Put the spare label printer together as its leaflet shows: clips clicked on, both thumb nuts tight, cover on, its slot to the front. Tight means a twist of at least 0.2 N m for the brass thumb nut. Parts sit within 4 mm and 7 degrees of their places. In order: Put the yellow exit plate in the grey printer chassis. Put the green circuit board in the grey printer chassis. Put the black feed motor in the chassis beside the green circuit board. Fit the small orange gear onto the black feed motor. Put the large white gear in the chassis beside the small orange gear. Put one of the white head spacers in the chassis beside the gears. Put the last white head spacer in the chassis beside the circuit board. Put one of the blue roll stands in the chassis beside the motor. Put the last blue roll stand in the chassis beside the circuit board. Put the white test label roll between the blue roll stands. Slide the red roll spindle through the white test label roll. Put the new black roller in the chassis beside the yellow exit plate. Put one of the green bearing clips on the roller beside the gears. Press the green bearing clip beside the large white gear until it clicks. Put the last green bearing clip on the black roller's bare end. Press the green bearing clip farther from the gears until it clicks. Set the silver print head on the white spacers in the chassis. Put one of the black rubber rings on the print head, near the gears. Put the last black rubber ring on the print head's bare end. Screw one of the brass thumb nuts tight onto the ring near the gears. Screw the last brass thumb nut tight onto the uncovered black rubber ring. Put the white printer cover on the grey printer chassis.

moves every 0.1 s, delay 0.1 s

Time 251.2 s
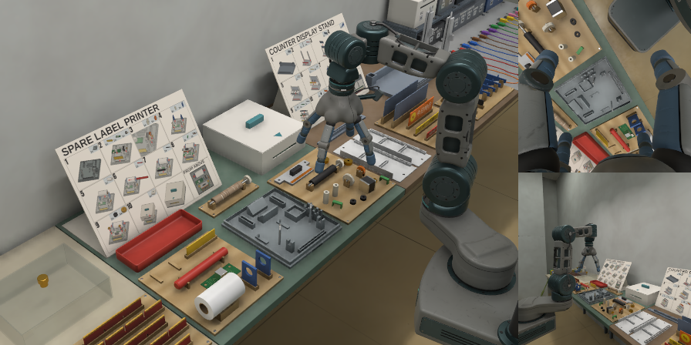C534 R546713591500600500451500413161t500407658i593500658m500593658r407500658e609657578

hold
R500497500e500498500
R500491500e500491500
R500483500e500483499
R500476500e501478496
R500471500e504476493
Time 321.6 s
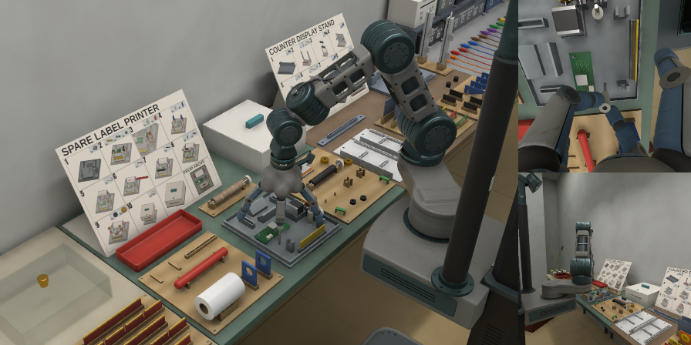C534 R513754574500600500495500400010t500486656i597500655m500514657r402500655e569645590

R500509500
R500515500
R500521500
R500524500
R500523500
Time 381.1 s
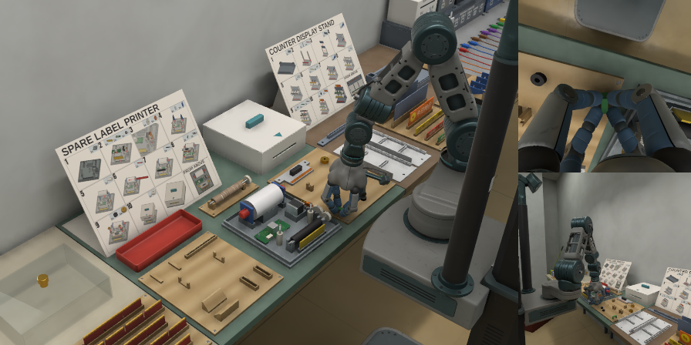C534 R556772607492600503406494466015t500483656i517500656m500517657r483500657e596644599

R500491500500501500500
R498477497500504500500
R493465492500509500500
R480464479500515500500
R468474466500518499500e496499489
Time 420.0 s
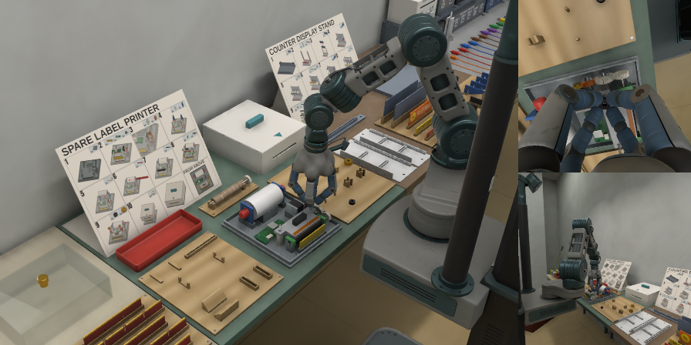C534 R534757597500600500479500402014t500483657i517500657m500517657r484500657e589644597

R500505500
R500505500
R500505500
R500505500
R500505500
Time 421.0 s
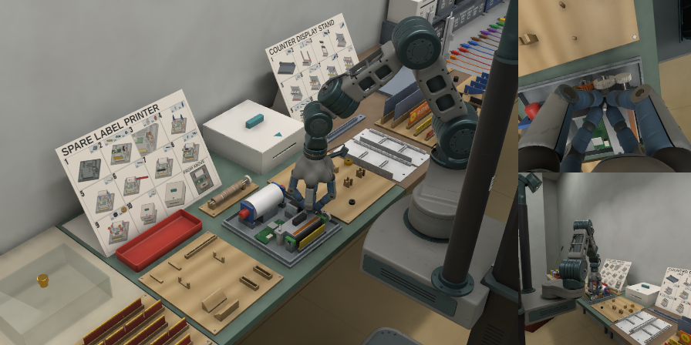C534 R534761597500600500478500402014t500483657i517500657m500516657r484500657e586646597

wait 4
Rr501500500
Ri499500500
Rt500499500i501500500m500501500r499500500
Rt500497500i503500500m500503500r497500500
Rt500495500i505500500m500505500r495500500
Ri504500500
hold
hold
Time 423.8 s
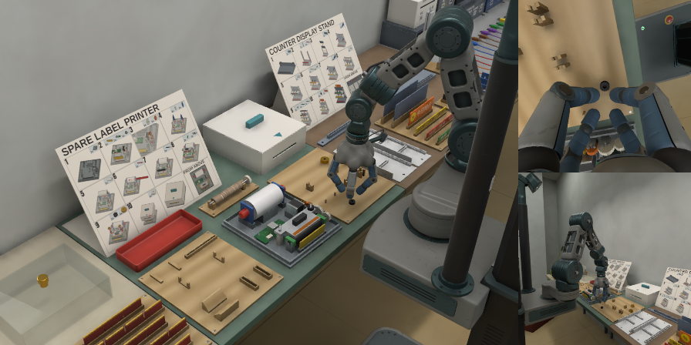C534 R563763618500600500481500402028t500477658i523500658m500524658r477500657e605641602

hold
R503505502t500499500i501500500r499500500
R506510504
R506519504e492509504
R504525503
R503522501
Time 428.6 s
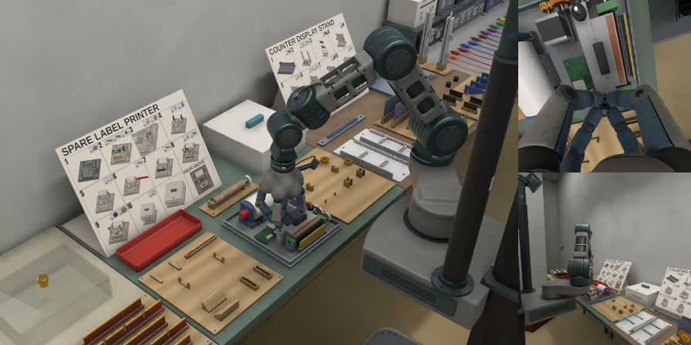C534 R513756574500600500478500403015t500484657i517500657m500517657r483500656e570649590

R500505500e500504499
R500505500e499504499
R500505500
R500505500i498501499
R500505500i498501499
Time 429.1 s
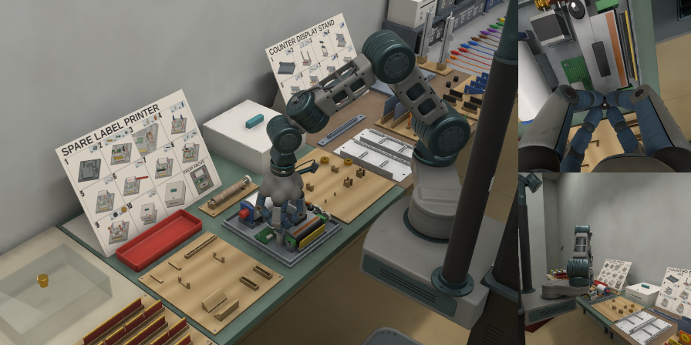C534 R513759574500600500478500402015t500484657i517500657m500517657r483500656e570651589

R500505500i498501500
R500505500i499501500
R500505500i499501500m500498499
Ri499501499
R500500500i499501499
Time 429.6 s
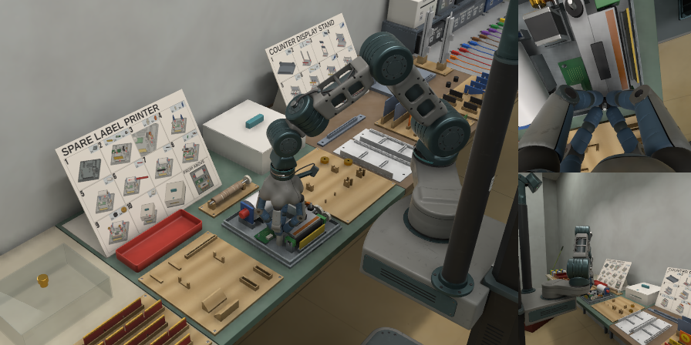C534 R513761574500600500478500403015t500484657i516500657m500517657r483500656e569652589

Ri499501499
Ri498501499r501500500
Ri498501500
hold
hold
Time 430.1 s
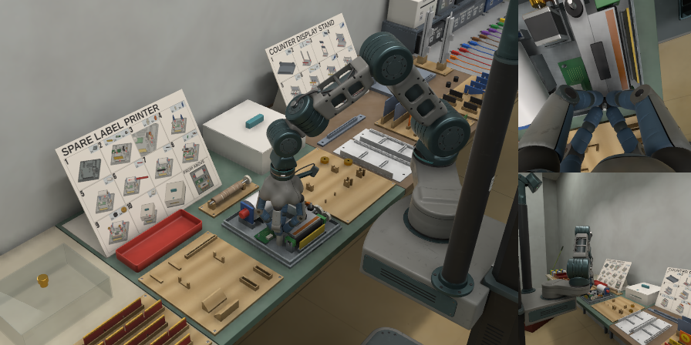C534 R513761574500600500478500403014t500484657i516500657m500517657r483500657e569652589

Rt500501500i499501500
Rm500499500
Rt500499500i501500500m500501500r499500500
Rt500497500i503500500m500503500r497500500
Rt500495500i505500500m500505500r495500500
Rt500495500i505500500r496500500
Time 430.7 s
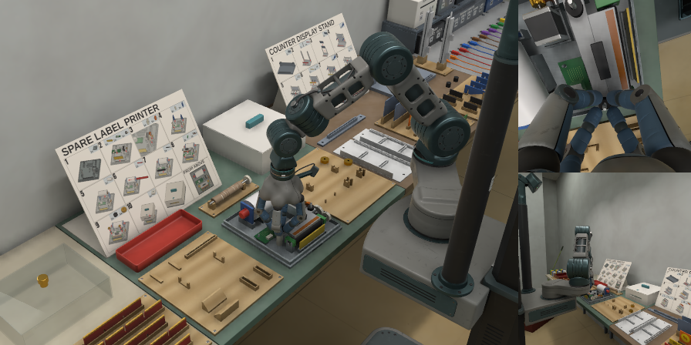C534 R513761574500600500478500402018t500482657i518500657m500519657r481500657e569652589

Ri504500500r498500500
hold
R500499501t500498500
R501492502
R502482505i501500500
R508478522m500501500r499500500
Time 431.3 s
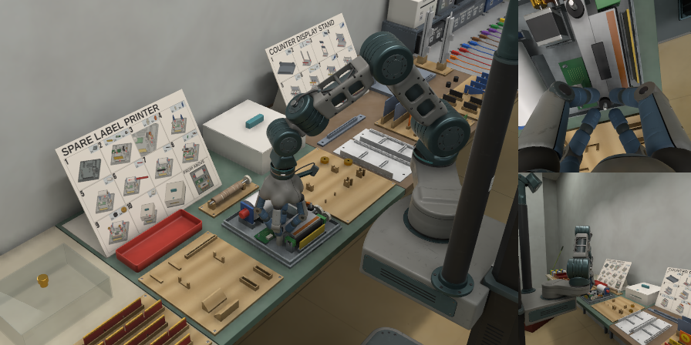C534 R513760575500600500478500402026t500477657i522500657m500522657r478500657e569651589

R516480543
R521488557500499499500
R523495562
R522499563r499500500
R523500563
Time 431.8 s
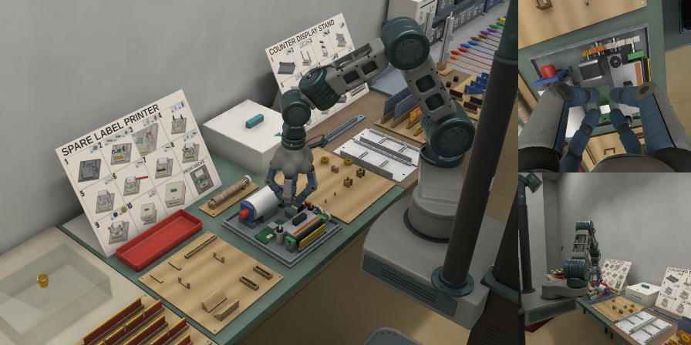C534 R521752597500600500479500402028t500477657i523500657m500523657r477500657e581646598

R523500563501499500500e519502518
R523500563
R523500563
R522500563
R523501563
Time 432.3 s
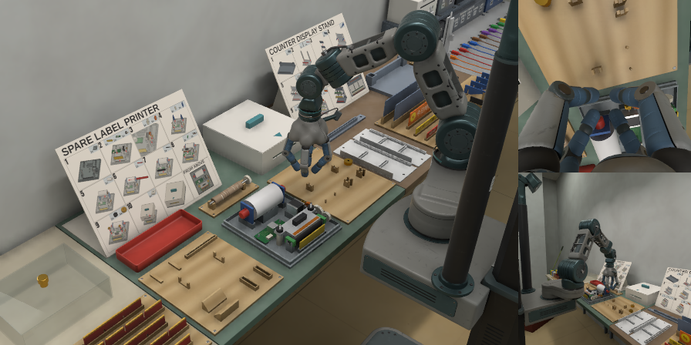C534 R533752630500600500480500402028t500477657i523500657m500523657r477500657e589646609

R523501563501499500500
R522509561
R520517556
R514522539e499519522
R507523520e497516514
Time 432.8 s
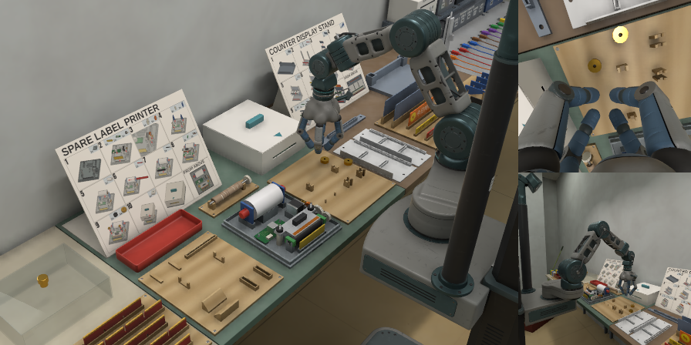C534 R545755662500600500481500402028t500477657i523500657m500523657r477500657e591651623

R502516506
hold
hold
R500500499
Rt500496500i505500500m500505500r496500500
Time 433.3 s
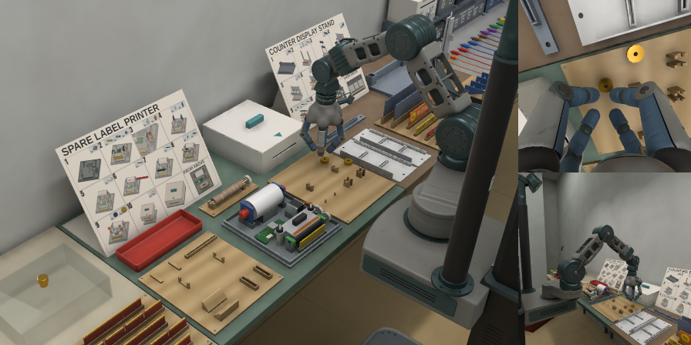C534 R547762668500600500481500402028t500477657i523500657m500523657r477500657e590656627

R502501501t500490500i510500500m500510500r490500500
R504503502
R507508503499500501500
R507514504
R506518503
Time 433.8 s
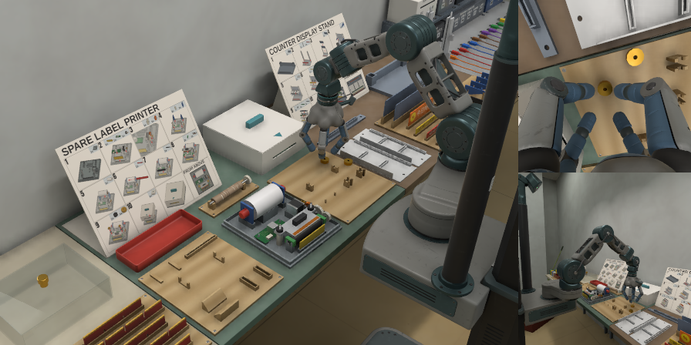C534 R549764668500600500481500402046t500467657i532500657m500532657r468500657e591656628

R502520501
R501516500
R500510500
R500505500
hold
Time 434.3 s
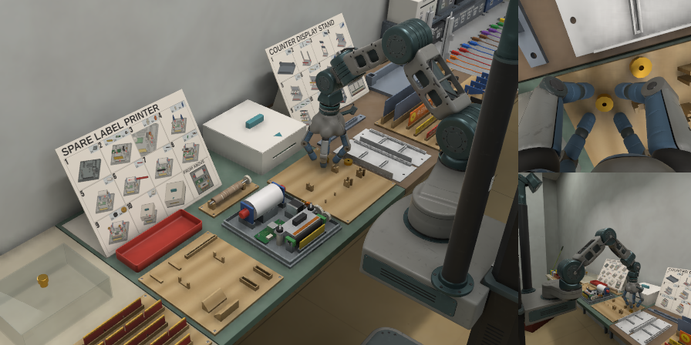C534 R550772669500600499481499402047t500467657i533500657m500533657r467500657e589660631

hold
hold
Rt500503500i497500500m500497500r502500500
Rt500511500i488500500m500489500r510500500
Rt500511500m500489500
Rt500511500i489500500m500489500r511500500
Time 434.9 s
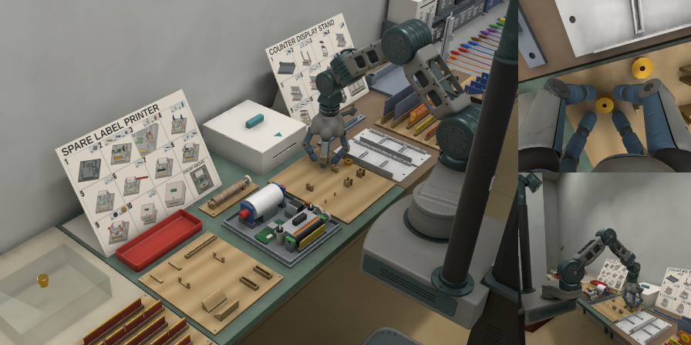C534 R550773669499600500481499402035t500474657i527500658m500527657r472500657e589660631

Rt500504500i495500500m500495500r504500500
Rt500503500i497500500m500496500r504500500
Rt500502499i497500498m500497498r502500499
Rt500506497i490500495m500490495r508500496
Rt500511495i483500492m500484492r515500493
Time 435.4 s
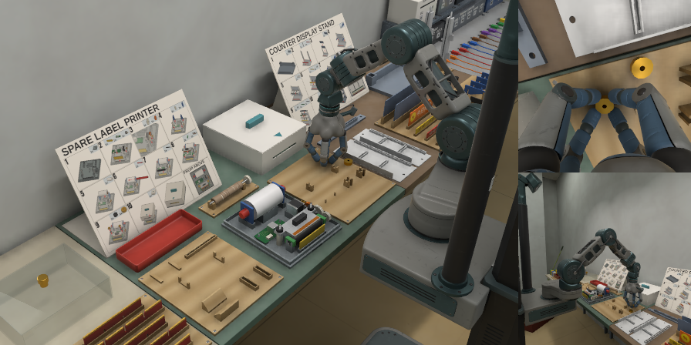C534 R550773669499600500481499402022t500480657i520500658m500521657r479500657e589660631

Rt500512494i482500491m500482491r516500492
Rt500508496i487500494m500487494r511500495
R500497500t500507497i488500495m500488495r510500496
R500494499500499500500
R500482496500494500500i488500494m500488494
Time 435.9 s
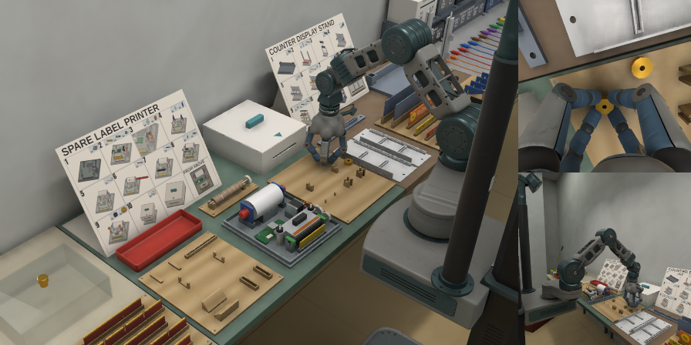C534 R550772669499600500481499402020t500481657i519500657m500520657r480500656e589660631

R499470491500489500500
R495463477500482500500
R491464461500474500500t500509496i486500493m500486493r512500494
R489472449500468499500t500510495i484500492m500484492r514500493
R488482443500465499500t500511495i483500491m500483491r515500492
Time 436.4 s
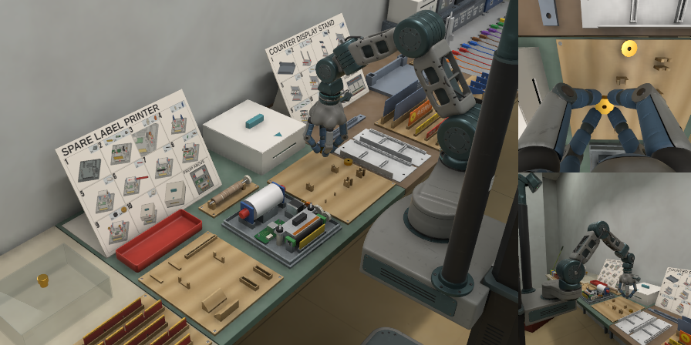C534 R547756657499600500513500401020t500481657i519500657m500520657r480500657e594651622

R486491440499463499500
R486495439499461500500e502494474
R487498439499462500500
R488499439499463500500
R486500439499465500500
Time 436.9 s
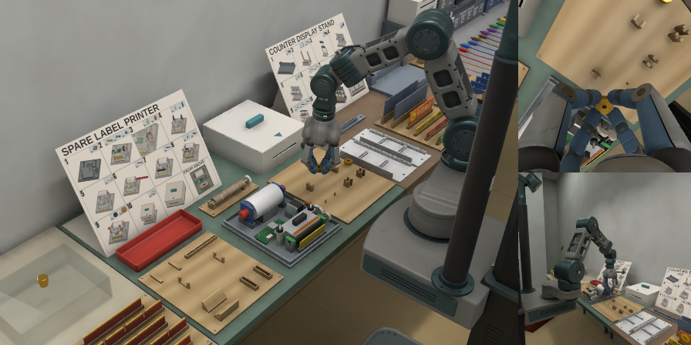C534 R541752625500600500573500432020t500481657i519500657m500519657r480500656e596645607

R486500440499469500500
R488501445500476500500
R490503454500482500500t500509495i484500492m500485492r513500493
R494505472499490500500t500508496i486500493m500486493r511500495
R498506489499496500500t500507497i488500494m500488494r509500496
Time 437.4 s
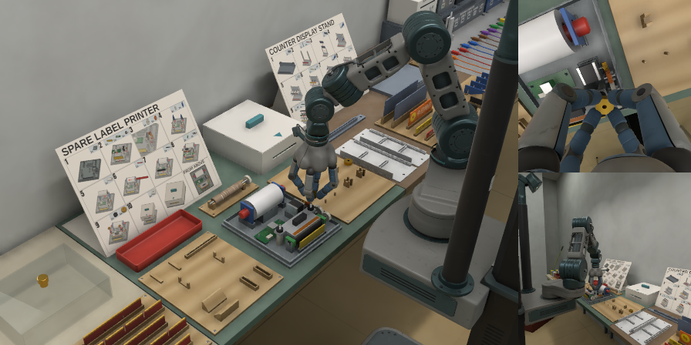C534 R534753598500600500596500472020t500481656i519500657m500519657r480500656e591643598

R500504499
hold
hold
hold
R500500501
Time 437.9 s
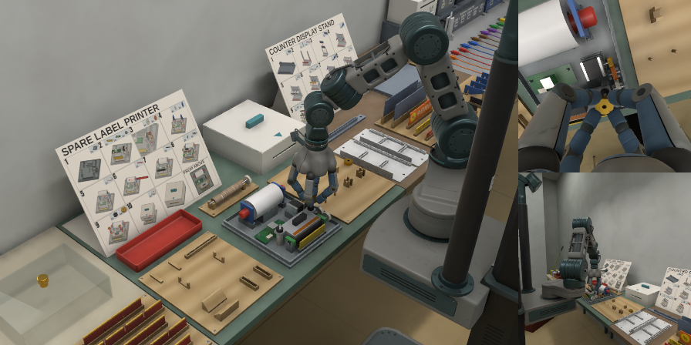C534 R534754597500600499596500473020t500480657i519500657m500520657r480500656e590643597

R500501502500501499500
R500503502
R500505501
R500506500
R500505500
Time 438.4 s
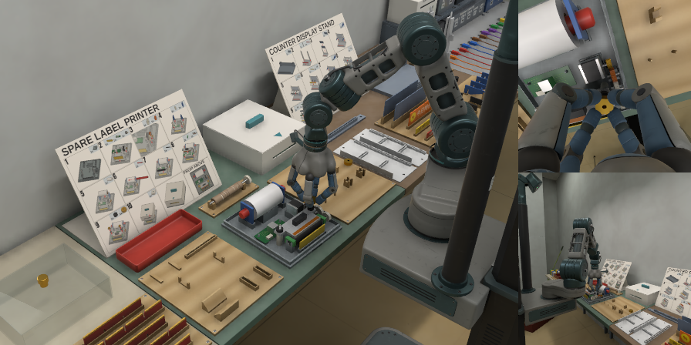C534 R534756597501600499596499473020t500480657i519500657m500520657r480500656e589644597

R500505500
R500505500
R500506500
R500500500i487499494m500487494r511499495
Rt500509496i485499493m500485493r512499494
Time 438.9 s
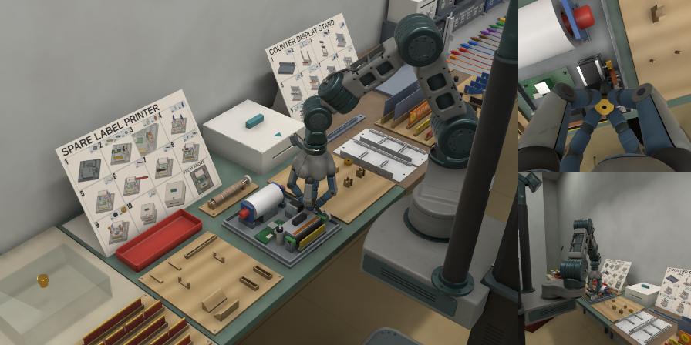C534 R534758597501600499596499472020t500481657i519500657m500520657r480500656e587644597

hold
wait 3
R500500500500504500500i486499493m500486493
R500500500500523500500t500512494i481499490m500481490r516499492
R500500500500543500500t500514493i478499488m500479488r519499490
R500500500500554500500t500515493i477499487m500477487r521499489
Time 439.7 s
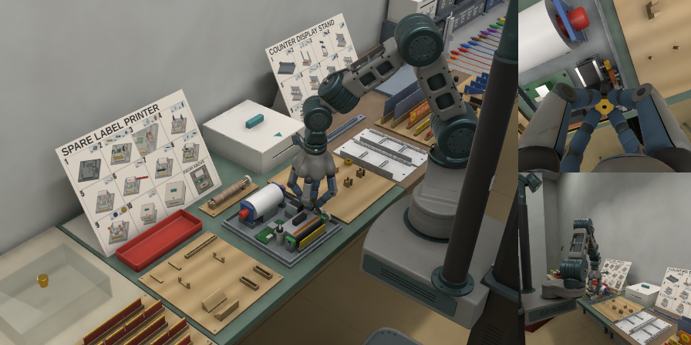C534 R534758597501600499588499452020t500481657i519500657m500519657r480500656e587644597

R500500500500556499500t500517491i474499484m500474484r524499486
R500500500501556499500t500519490i471499482m500471482r527499484e502504497
R500500500501556499500t500519489i470499481m500470481r528499483
R500500500500557500500r528499483
R500500500500556500500r528499483
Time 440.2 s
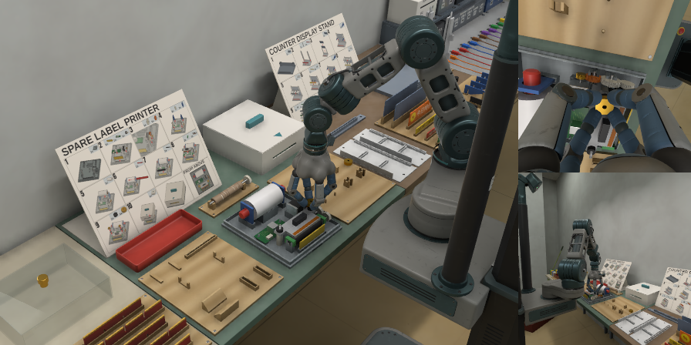C534 R534758597501600500515500401019t500481656i518500657m500519657r481500656e588645597

R500500500500556500500r528499483
R500500500500556499500e504505497
R500500500500556499500
R500500500501556499500
R500500501501556499500
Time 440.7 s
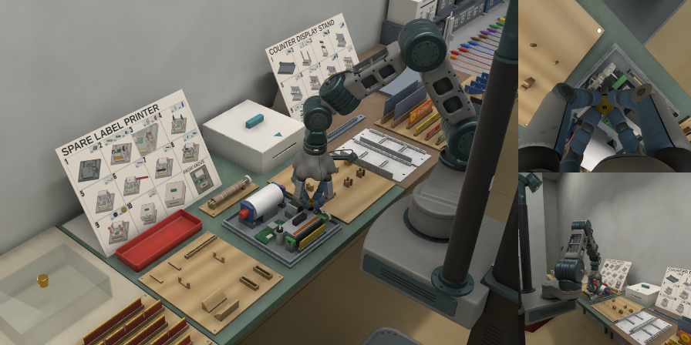C534 R534758597501600499423500436019t500482656i518500657m500519657r481500656e589647596

R500500501500557500500
R500500501500557500500
R500500501500556500500
R500500501500556499500
R500500501500557499500
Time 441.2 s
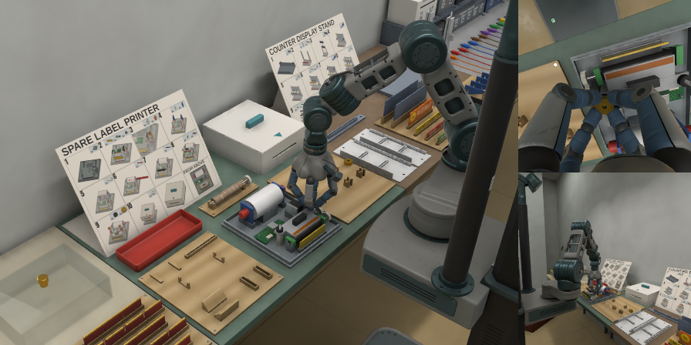C534 R534758597501600499406501533019t500481656i518500657m500519657r481500656e590647595

R500500501501557500500e499498501
R500500501501556500500
R500500501500556499500
R500500501500557500500
R500500501500557500500
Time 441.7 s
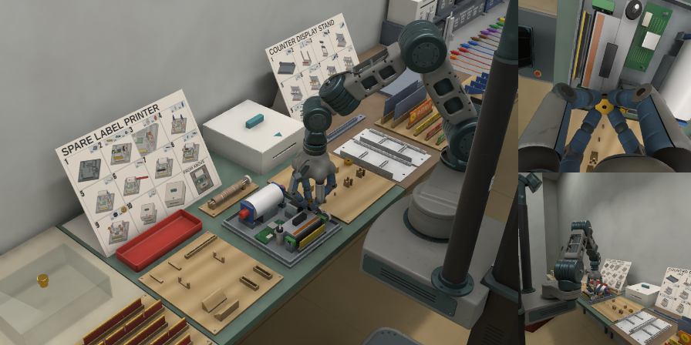C534 R534758597501600499480501598019t500481656i518500657m500519657r481500656e589647595

R501500501500556500500
R500500500500556499500
R500500500500556499500
R501500500501556500500
R501500500501553500500
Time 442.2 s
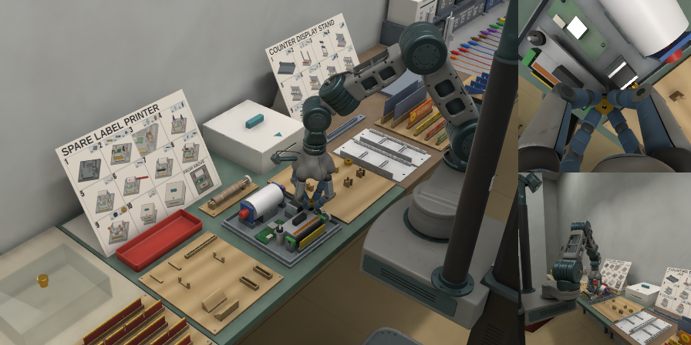C534 R534758597501600499574500568019t500481656i518500657m500519657r481500656e590648595

R500500500500534500500
hold
Rt500517491i473499483m500473483r525499485
Rt500513494i478499488m500478488r519499490
R500500500500500500500t500510495i483499491m500483491r514499492
R500500500500499500500t500503499i494500498m500494498r505500498
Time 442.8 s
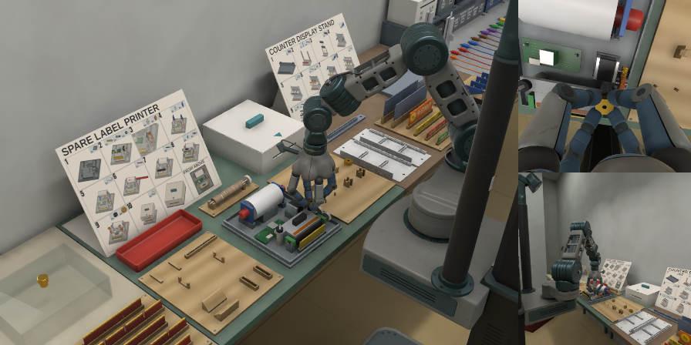C534 R534758597500600499597500524019t500481656i519500657m500519657r480500656e590648595

R500500500500494500500t500499500i501500500m500501500r499500500
R500500500500474500500t500497500i503500500m500503500r497500500
R500500500500452500500t500497499i504500499m500504499r497500499
R500500500499441500500
R500500500499439500500r499500500e499499501
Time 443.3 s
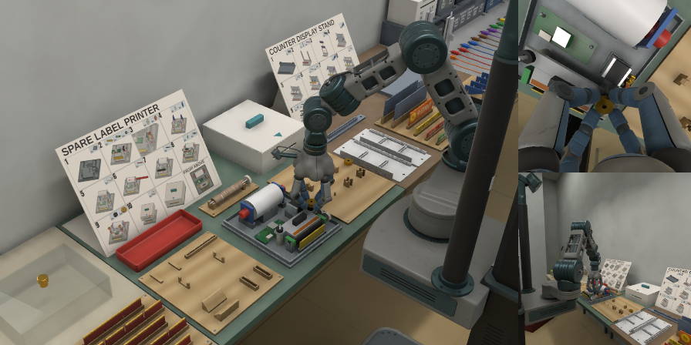C534 R534758597501600500576500565027t500477656i523500657m500523657r477500656e590648595

R500500500500439501500t500499500i502500500m500501500
R500500500500439501500t500498501i502500501m500501501r499500501
R500500501500440500500t500498501i502500501m500502501r498500501
R500500500500440500500t500498501
R500500499499439500500
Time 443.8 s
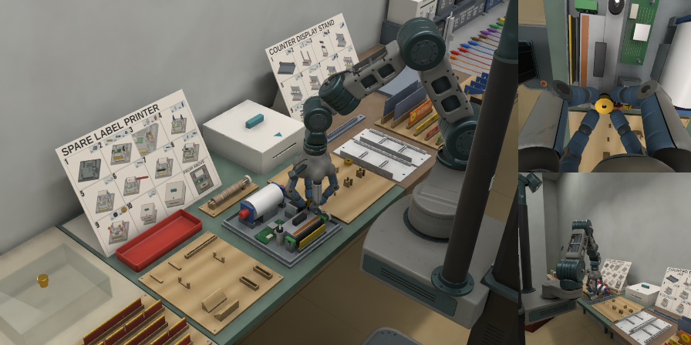C534 R534758597501600500475500597031t500475657i525500657m500525657r475500657e589646596

R500500500499439500500i501500500e499500501
R500500501500439500500
R501500500500439500500
R499500500500439500500
R499500500500439500500
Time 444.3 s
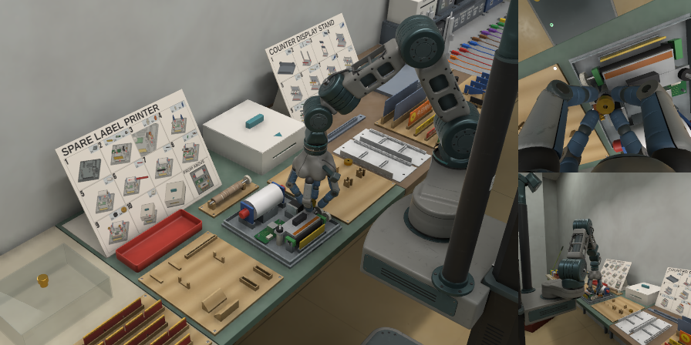C534 R534758597501600499402501520033t500474657i526500657m500526657r475500657e588645597

R500500500500439501500
R501500499499439500500e501501500
R500500500500440500500
R500500500500440500500
R499500500500439500500
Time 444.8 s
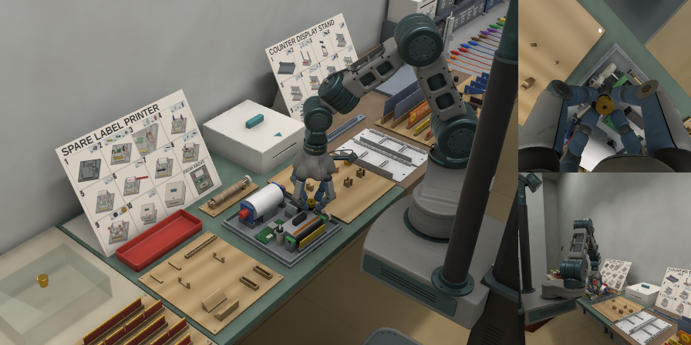C534 R534758597501600499439500421033t500474657i526500657m500526657r475500657e587644598

R500500500500439500500
R501500500500439501500
R500500500499439501500
R499499500499439500500
R500500500500439500500e500501499
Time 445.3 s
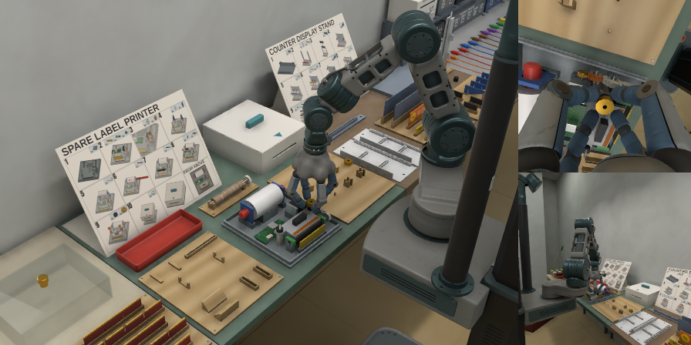C534 R534758597501600499554499416033t500474657i526500657m500526657r475500657e585643599

R501500499500439501500
R501500500500444501500
R499500500500464500500
R500500500500486500500
hold
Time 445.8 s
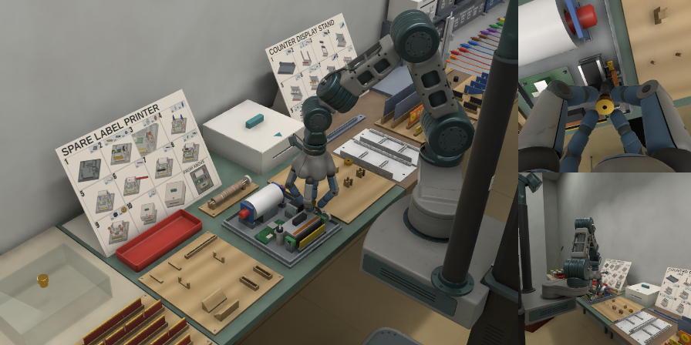C534 R534758597501600499597499478033t500474657i526500657m500526657r475500657e585642598

hold
R499500500500502500500t500504500i495500500m500496500r504500500
R499500500500503500500
R500500500500503500500t500504500i495500500m500496500
R500500500500506500500t500504500i495500500m500496500r504500500
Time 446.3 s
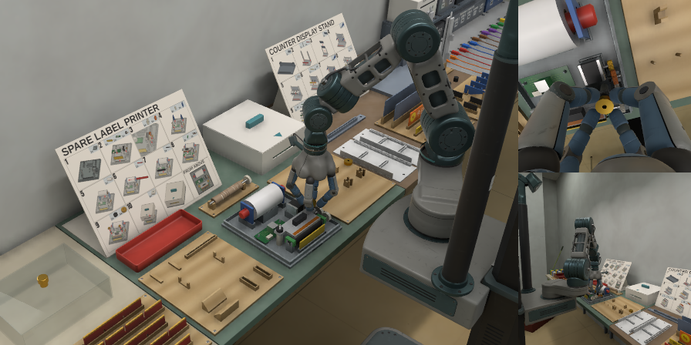C534 R534758597501600499597499475025t500478657i522500657m500522657r478500657e585642598

R500500500500525500500t500504500i495500500m500496500
R500500500500545500500t500501500i499500500m500499500r499500500
R500500500500554499500t500507496i487500493m500488494r511500494
R500500500501556499500t500515492i476500486m500477487r523500487e502503498
R500500500501557499500t500520488i469500480m500470480r530500481
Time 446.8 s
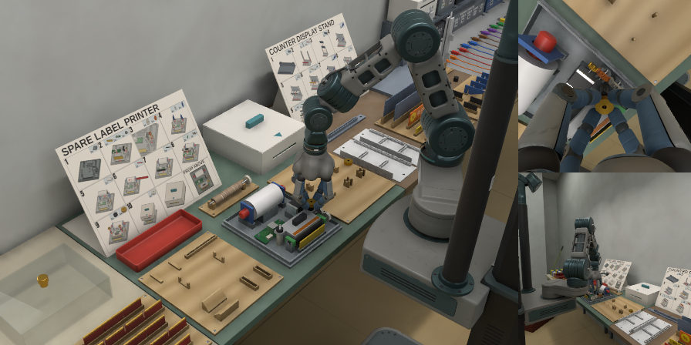C534 R534758597501600499562499422020t500481657i519500657m500520657r480500656e585642599

R500499500501557500500m500470481r529500482
R500499500500557500500
R500499500500557500500
R500499500500556500500
R500499500500556499500e503503499
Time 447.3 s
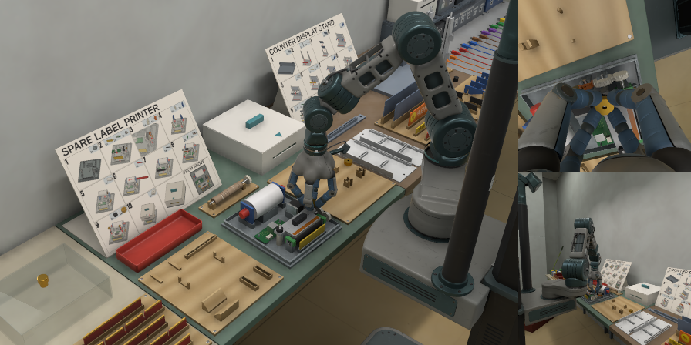C534 R534759597500600499455500411019t500482656i518500657m500519656r481500656e586643598

R500499500500557499500
R500499500501557500500
R499499500501557500500
R500499501500557500500
R500499501500556500500e503505498
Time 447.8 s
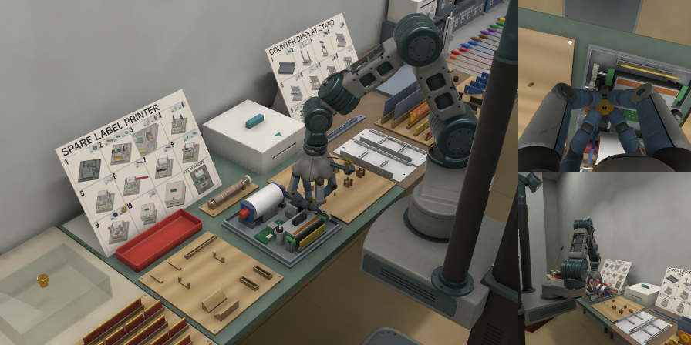C534 R534759597501600500401501484019t500482656i518500657m500519656r481500656e587644597

R500499501500556499500
R500499501500557500500
R500499501500557500500
R500499501500557500500
R500499501500557499500
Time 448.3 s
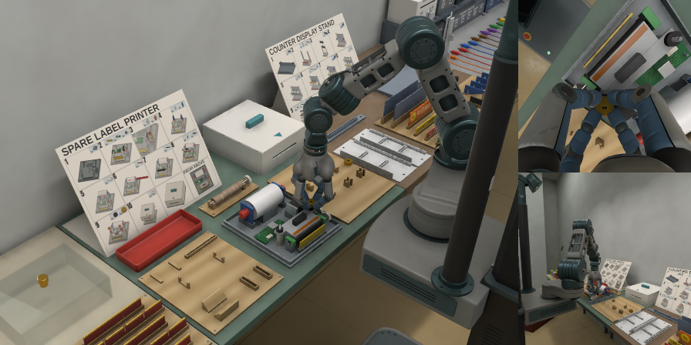C534 R534759597500600499436501577019t500482656i518500657m500519656r481500656e588645597

R500499501500557499500e503504498
R500499501500557499500
R501499501501557500500
R501499501501556500500
R501499501500556500500
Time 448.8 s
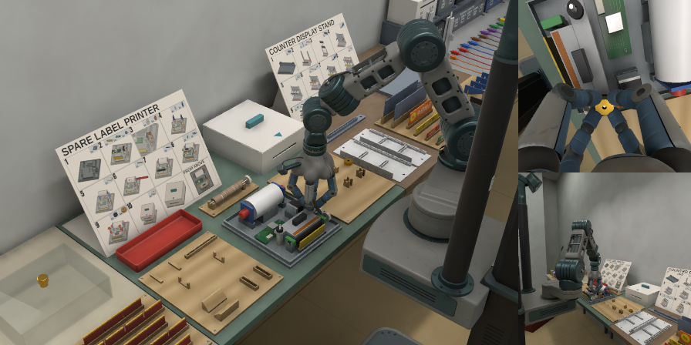C534 R534759597501600500533500594019t500482656i518500657m500519656r481500656e589647596

R501499501500557500500e504504497
R501499500500557499500
R501499500500553499500
R501499500500534500500
hold
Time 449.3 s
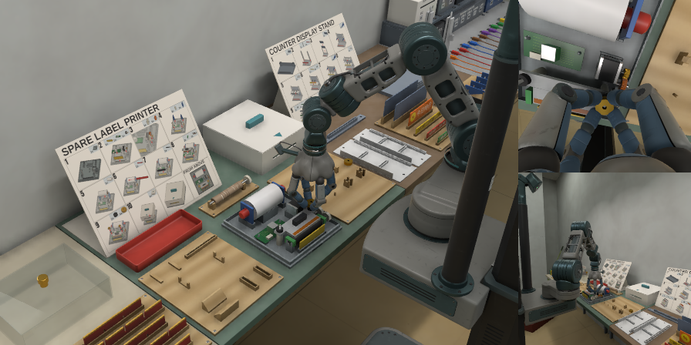C534 R534759597501600499597499525019t500482656i518500657m500519656r481500656e590648595

R501499500500502500500
hold
hold
R501499500500498500500t500514493i476500486m500477487r522500488
R500499500500494500500t500505498i492500496m500492496r508500496
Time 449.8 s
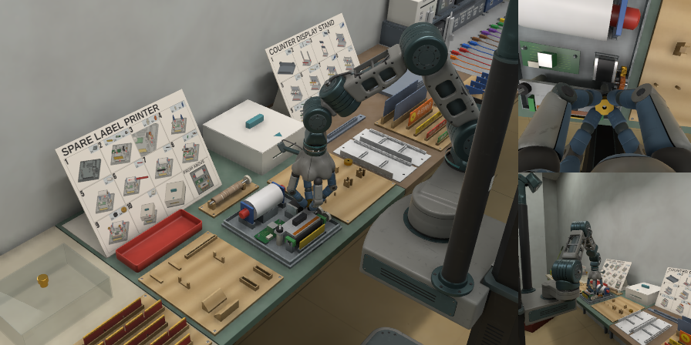C534 R534759597501600499598500520019t500482656i518500657m500519656r481500656e590648595

R500499500500475500500t500499500i501500500m500501500r499500500
R501499500500455500500t500497500i503500500m500503500r497500500
R501500500499445500500t500497500i503500500m500504500r497500500e500499501
R500500500499443500500m500503500
R500500500500443501500i502500500r498500500
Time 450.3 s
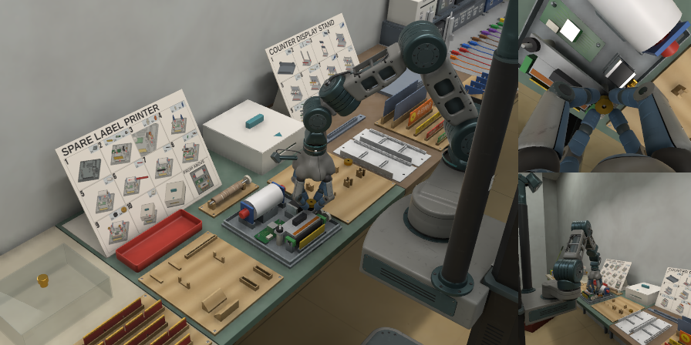C534 R534759597501600499566500576027t500477657i522500657m500523657r477500657e590648595

R499500500500443501500t500500499i501500499r500500499
R500500500500443500500t500499500i502500500r499500500
R500500500500443500500t500498500i502500500m500501500
R500499500499443500500t500498501i502500500r498500501e499501501
R500500500499443500500t500498501m500502500
